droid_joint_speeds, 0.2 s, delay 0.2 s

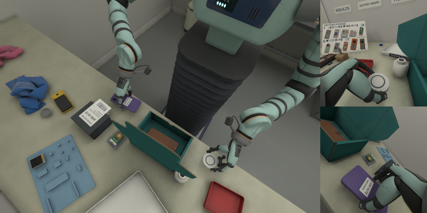R joints 15 53 -43 118 38 -72 75, 392 -226 52, -1 4 -100, 99 10 0, 38, tips 13 5 105, 13 75 106, 5 37 54. L joints -6 23 -20 116 12 -61 100, 416 192 63, 39 -51 -76, -79 -61 0, 31, tips 13 -9 104, 12 -70 105, 6 -37 54. Torso joints 344. Base. Camera 611 58 638, -42 -22 -88, -55 83 6

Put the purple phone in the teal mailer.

[0.01, 0.00, 0.01, 0.02, 0.02, -0.03, 0.01, 0.72, 0.000, 0.000, 0.000, 0.000, 0.000, 0.000, 0.000, 0.000, 0.000, 0.00, 0.00, 0.00, 0.00, 0.00, 0.00, 0.00, 0.79, 0.000, 0.000, 0.000, 0.000, 0.000, 0.000, 0.000, 0.000, 0.000, 0.000, 0.000, 0.000, 0.00]
